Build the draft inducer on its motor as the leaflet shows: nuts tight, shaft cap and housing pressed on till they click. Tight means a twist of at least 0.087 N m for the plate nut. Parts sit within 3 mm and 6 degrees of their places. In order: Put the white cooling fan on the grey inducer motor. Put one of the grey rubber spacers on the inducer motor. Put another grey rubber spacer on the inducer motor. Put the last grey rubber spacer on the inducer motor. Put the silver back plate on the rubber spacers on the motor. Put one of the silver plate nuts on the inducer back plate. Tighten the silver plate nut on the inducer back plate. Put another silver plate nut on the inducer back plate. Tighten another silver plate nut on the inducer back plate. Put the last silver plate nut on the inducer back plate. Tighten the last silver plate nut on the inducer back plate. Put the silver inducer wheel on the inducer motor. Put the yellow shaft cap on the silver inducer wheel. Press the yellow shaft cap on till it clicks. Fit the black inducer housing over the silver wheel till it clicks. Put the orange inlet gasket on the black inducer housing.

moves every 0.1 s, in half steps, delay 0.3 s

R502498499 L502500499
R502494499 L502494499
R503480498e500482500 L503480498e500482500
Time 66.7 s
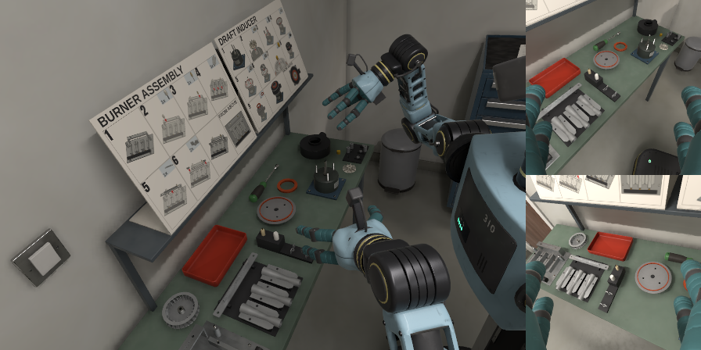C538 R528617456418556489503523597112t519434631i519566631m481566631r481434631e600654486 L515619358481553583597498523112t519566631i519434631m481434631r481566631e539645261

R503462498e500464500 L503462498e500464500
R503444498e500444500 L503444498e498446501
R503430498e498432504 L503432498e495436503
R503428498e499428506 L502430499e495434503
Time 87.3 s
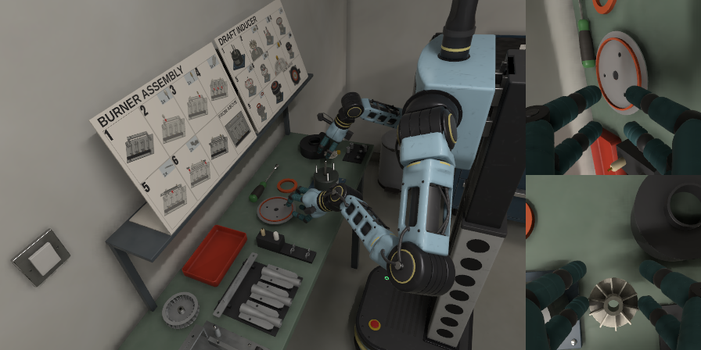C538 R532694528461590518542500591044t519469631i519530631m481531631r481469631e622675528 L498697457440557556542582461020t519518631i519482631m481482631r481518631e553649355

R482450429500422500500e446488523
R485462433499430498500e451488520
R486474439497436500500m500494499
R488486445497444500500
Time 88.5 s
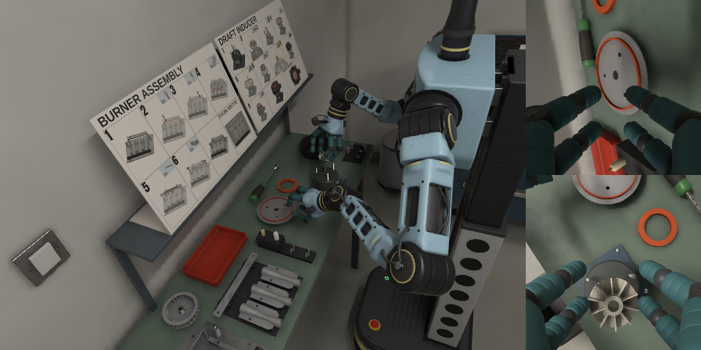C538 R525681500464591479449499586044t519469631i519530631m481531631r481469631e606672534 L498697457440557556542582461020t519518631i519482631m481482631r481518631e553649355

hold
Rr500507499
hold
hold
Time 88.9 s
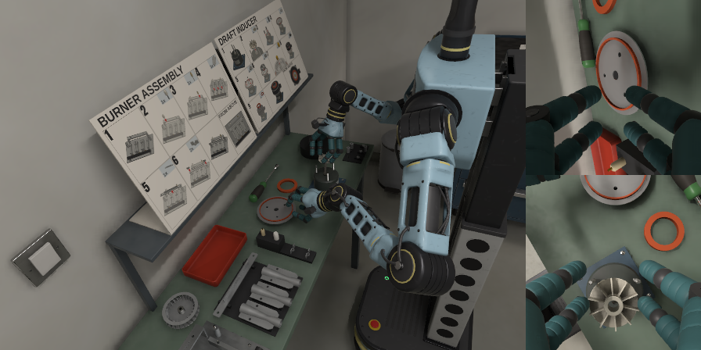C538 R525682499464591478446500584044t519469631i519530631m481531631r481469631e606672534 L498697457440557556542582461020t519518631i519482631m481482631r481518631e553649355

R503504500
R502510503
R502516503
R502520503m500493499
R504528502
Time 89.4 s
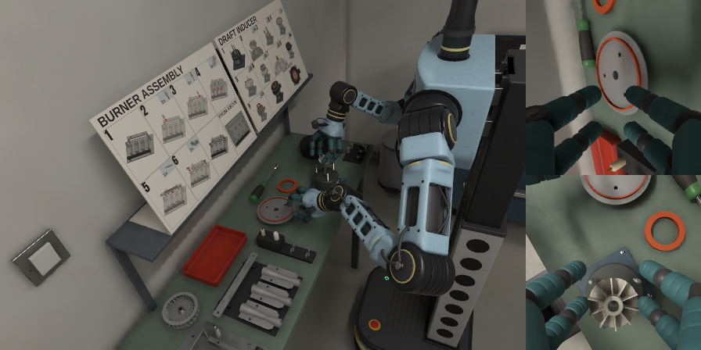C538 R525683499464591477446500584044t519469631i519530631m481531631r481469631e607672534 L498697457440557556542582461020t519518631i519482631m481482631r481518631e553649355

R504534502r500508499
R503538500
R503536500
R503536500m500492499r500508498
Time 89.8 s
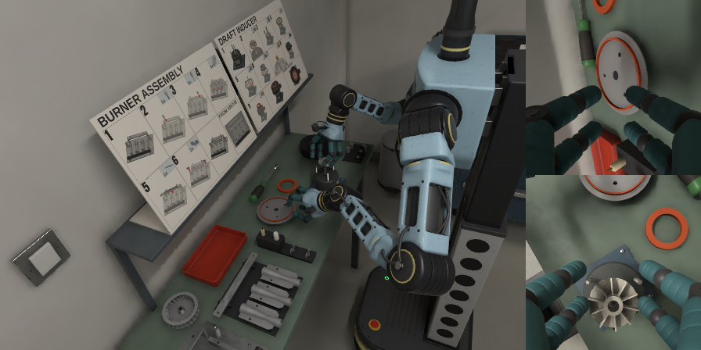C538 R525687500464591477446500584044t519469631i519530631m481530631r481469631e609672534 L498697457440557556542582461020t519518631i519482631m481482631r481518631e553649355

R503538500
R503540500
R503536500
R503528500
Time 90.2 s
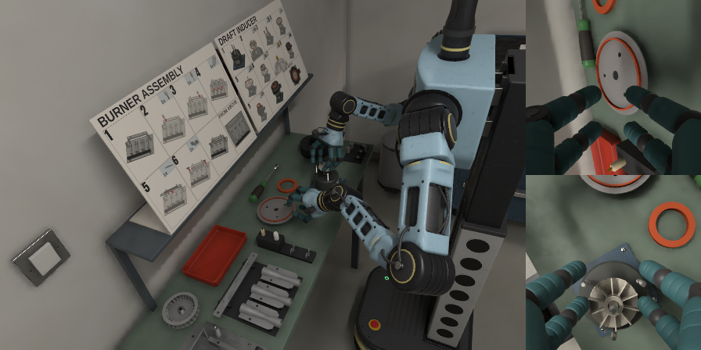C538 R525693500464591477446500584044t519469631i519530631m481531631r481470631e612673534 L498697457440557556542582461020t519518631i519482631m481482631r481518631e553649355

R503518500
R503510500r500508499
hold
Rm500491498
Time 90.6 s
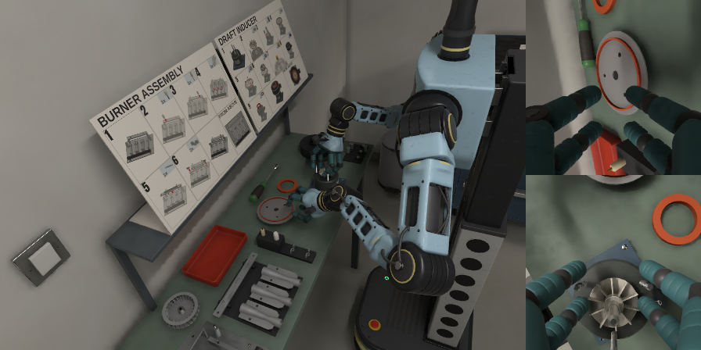C538 R525698500464591477446500584044t519469631i519530631m481531631r481470631e614673534 L498697457440557556542582461020t519518631i519482631m481482631r481518631e553649355

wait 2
Rt500491500i500509500m500501500r500498500
Rm500503500r500496500
Rt500493500m500504500r500495500
Rm500505500r500495500
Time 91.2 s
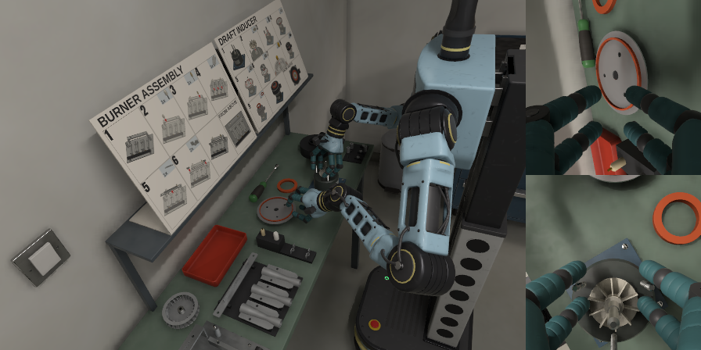C538 R525698500464591477446500584047t519468631i519531631m481531631r481469631e614673534 L498697457440557556542582461020t519518631i519482631m481482631r481518631e553649355

Rm500506500r500495500
Rr500496500
Rr500497500
Rm500502500
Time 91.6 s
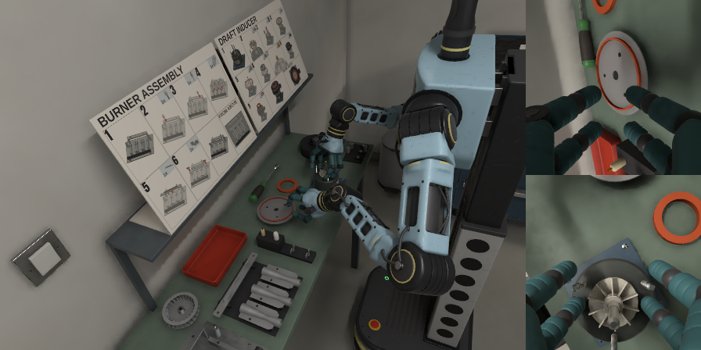C538 R525699500464591477446500584061t519461631i519538631m481535631r481464631e614673534 L498697457440557556542582461020t519518631i519482631m481482631r481518631e553649355

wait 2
R503476500t500488500i500512500m500512500r500488500
R506456505502502499500t500481500i500520500m500520500r500480500
R526442526502510496500i500518500m500518500r500482500
R548446552506522491500
R566464583506534488500
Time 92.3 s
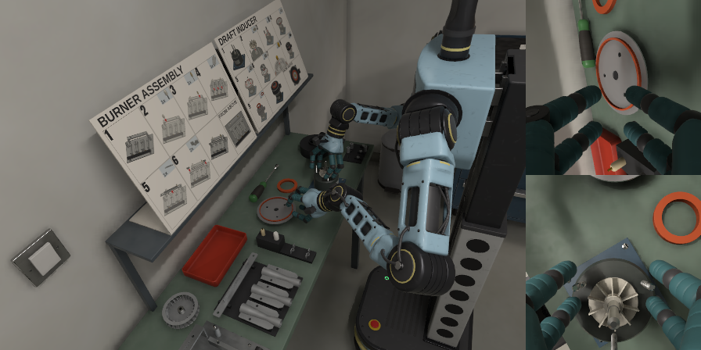C538 R525697500464591477446500584071t519456632i519543632m481543631r481457631e613673534 L498697457440557556542582461020t519518631i519482631m481482631r481518631e553649355

R573486608509544484500
R572508623507550483500t500499500e565490533
R566524632505554482500
R560534631504556485500
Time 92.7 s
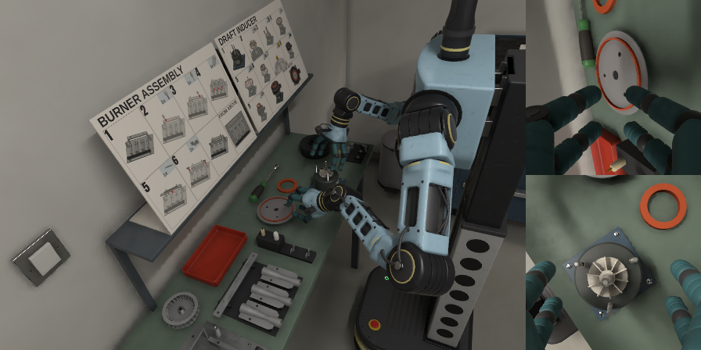C538 R532689508466592483456500590099t519443631i519557631m481557631r481443631e618672537 L498697457440557556542582461020t519518631i519482631m481482631r481518631e553649355

R557540624503556490500
R556538612503554498500
R558536601502552503500
R560528585502548510500
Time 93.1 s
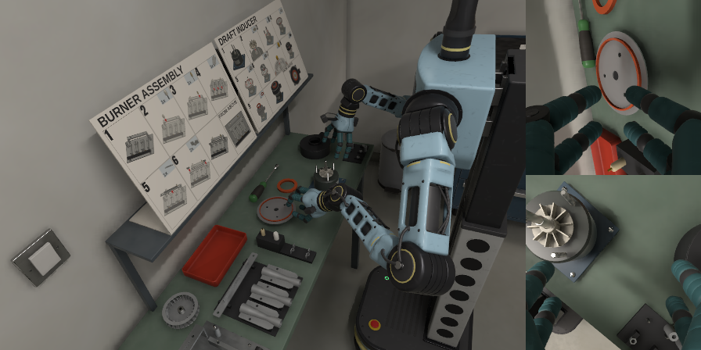C538 R542693528471595494483501599100t519442631i519558631m481558631r481442631e629671541 L498697457440557556542582461020t519518631i519482631m481482631r481518631e553649355

R558520569504544517500
R554512553507536520500
R546506538508530521500
R536502526507520517500
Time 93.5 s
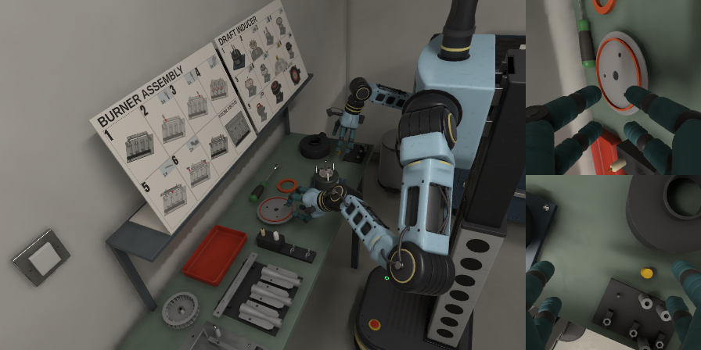C538 R550698544468595502511501599100t519442631i519558631m481558631r481442631e643669538 L498697457440557556542582461020t519518631i519482631m481482631r481518631e553649355

R526500516505514514500
R517500510504510509500
R512500506
hold
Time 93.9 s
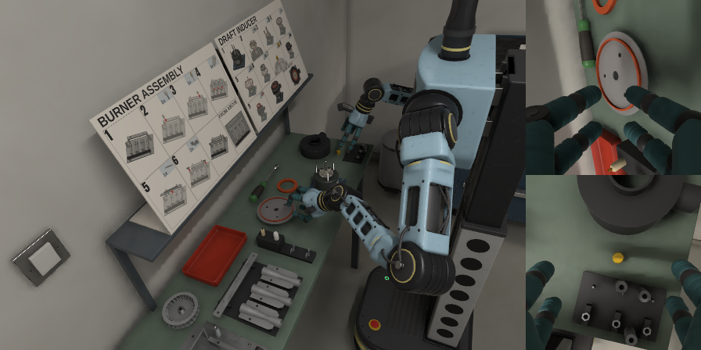C538 R557699550459591511526500597100t519442631i519558631m481558631r481442631e654666533 L498697457440557556542582461020t519518631i519482631m481482631r481518631e553649355

hold
hold
hold
R501502502499486498500t500511500i500489500m500488500r500512500
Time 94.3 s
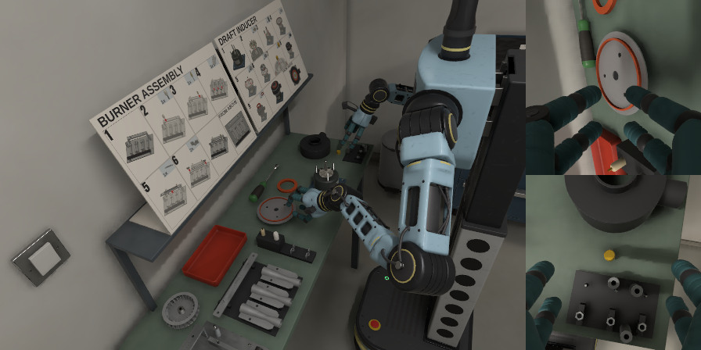C538 R558699551457589513529500596100t519442631i519558631m481558631r481442631e656665531 L498697457440557556542582461020t519518631i519482631m481482631r481518631e553649355

R503506505499472496500e503484539
R506510508500454493500t500511500i500489500m500489500r500512500
R510514510499444491500t500511500i500490500m500489500r500511500
R515512507500436493500t500511500i500489500m500489500r500512500
R518510505499432496500t500511500i500489500m500489500r500512500
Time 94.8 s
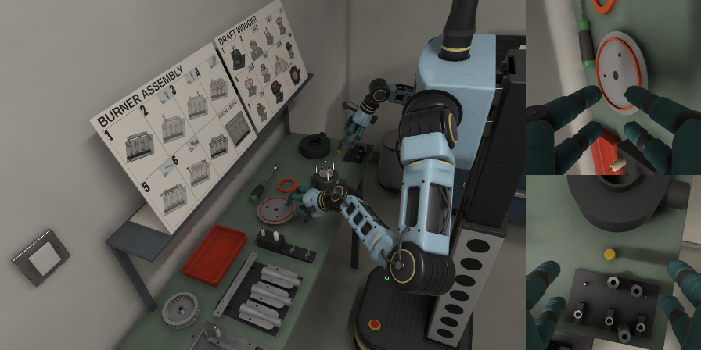C538 R559700551457590510521500598082t519451631i519550632m481549631r481451631e657663535 L498697457440557556542582461020t519518631i519482631m481482631r481518631e553649355

R524506500499430498500t500511500i500489500m500489500r500511500
R529502499498430501500t500512500i500489500m500488500r500512500
R532500497498430504500t500512500i500488500m500488500r500512500
R534498496496432505500t500506500i500488500m500489500r500505500
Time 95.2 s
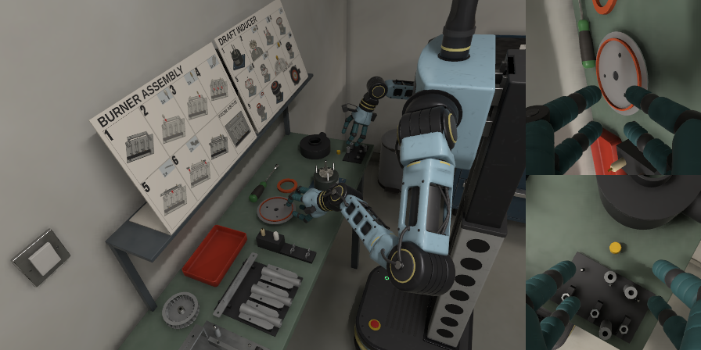C538 R561702552460591496487499599059t519463631i519538632m481537631r481464631e659657544 L498697457440557556542582461020t519518631i519482631m481482631r481518631e553649355

R537496496495432506500t500506500i500494500m500494500r500506500
R538494495493432507500t500502499i500497499m500498499r500503499
R541492496494432509500t500507498i500493498m500493498r500509498
R539494492491434509500t500501500i500498500m500498500r500502500
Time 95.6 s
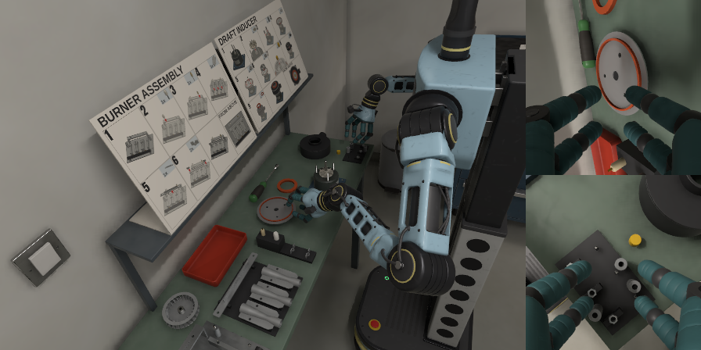C538 R566702551463591480452500588034t519475631i519526632m481525631r481474631e662650550 L498697457440557556542582461020t519518631i519482631m481482631r481518631e553649355

R530510487493446507500m500499500
R517526483493460505500
R506542481497476502500
R500546486
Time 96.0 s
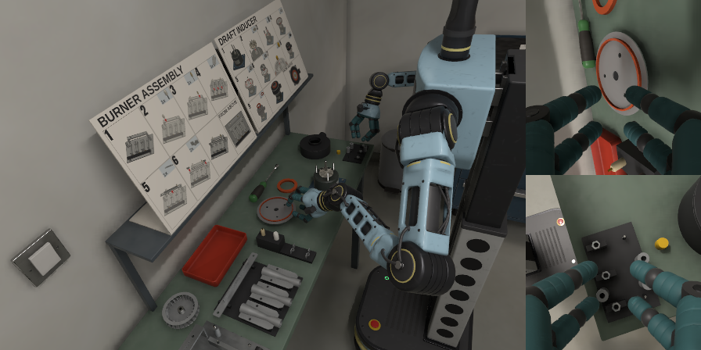C538 R572701550469588464424500565026t519479631i519521631m481521631r481479631e663646553 L498697457440557556542582461020t519518631i519482631m481482631r481518631e553649355

R499542491
R499534496
R500522497500500500500
hold
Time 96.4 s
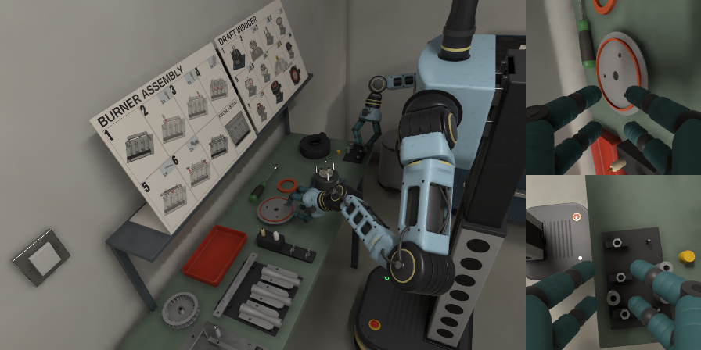C538 R573707548473587458415500553028t519478631i519522632m481522631r481478631e661647554 L498697457440557556542582461020t519518631i519482631m481482631r481518631e553649355

hold
hold
hold
Rm500497501r500504501
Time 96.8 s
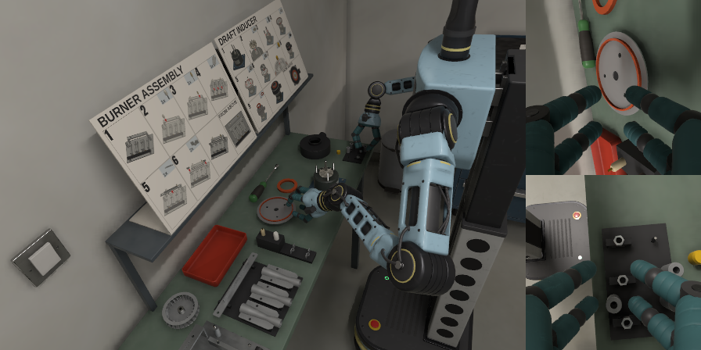C538 R573711547473587458415500553028t519478631i519522632m481522631r481478631e660648554 L498697457440557556542582461020t519518631i519482631m481482631r481518631e553649355

Rr500504501
Rm500496501r500505500
Rm500495500r500506499
Rm500494500r500506499
Rm500494499r500506499
Rm500494499r500506499
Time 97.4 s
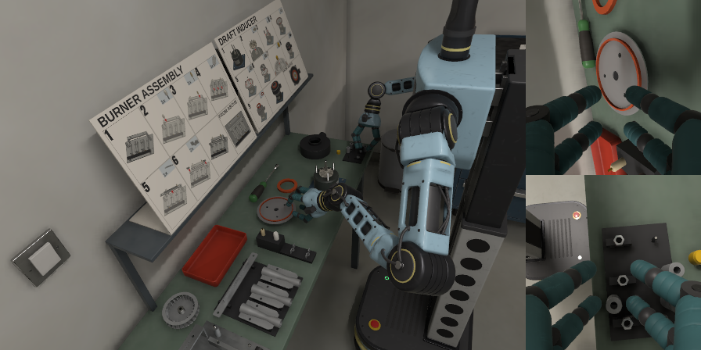C538 R573711547473587458415500553028t519478631i519522632m481519632r481482632e660648554 L498697457440557556542582461020t519518631i519482631m481482631r481518631e553649355

Rm500493498r500506499
Rm500493498r500506498
hold
Rr500506498
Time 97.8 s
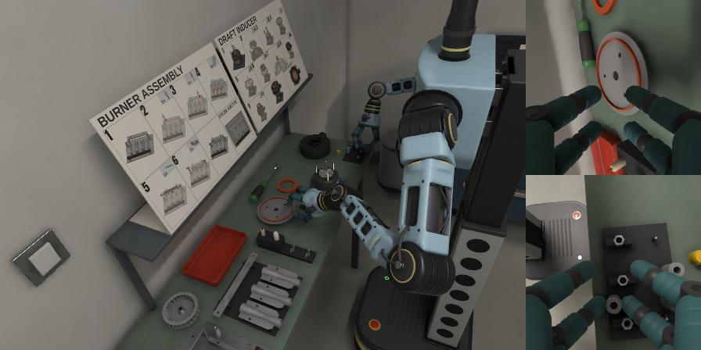C538 R573711547473587458415500553028t519478631i519522632m481514632r481486631e660648554 L498697457440557556542582461020t519518631i519482631m481482631r481518631e553649355

hold
hold
R502478499
R498456497
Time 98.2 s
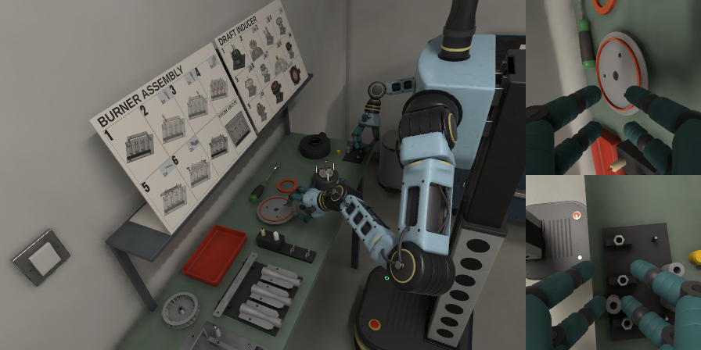C538 R573711547473587458415500553028t519478631i519522632m481514632r481487632e660648554 L498697457440557556542582461020t519518631i519482631m481482631r481518631e553649355

R485436479500496500500
R470426457500492500500
R451424434500488500500
R439426416500486500500
R430430403500484500500
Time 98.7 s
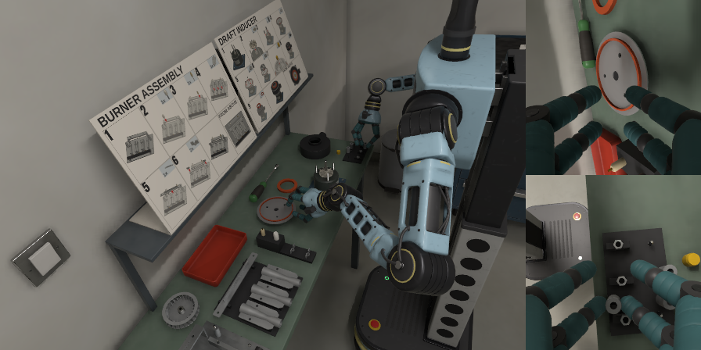C538 R572705546474587458415500553028t519478631i519522632m481514632r481487632e660647556 L498697457440557556542582461020t519518631i519482631m481482631r481518631e553649355

R426434398498482501500
R424438395498482501500
R423440393498480501500
R419444391498480501500
